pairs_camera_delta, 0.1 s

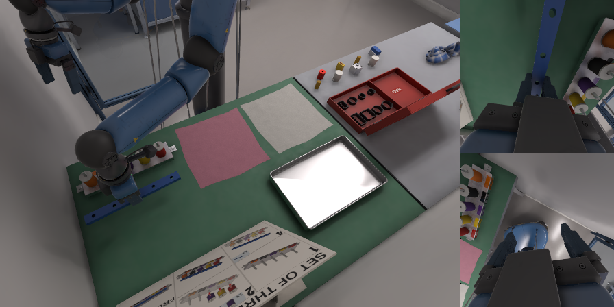R -497 -208 718, -12 70 70, -92 -35 19, 94. L -259 112 652, -3 54 84, -52 -73 45, 24. Base. Camera 1530, 2 -53 -85

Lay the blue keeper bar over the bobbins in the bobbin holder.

R: position x=+0 y=+0 z=+0 | L: position x=-23 y=-48 z=+4 rotation rx=+0.4 ry=+0.4 rz=+1.0 grip=-9 | base forward=+0 left=+0 turn_left=+0.0
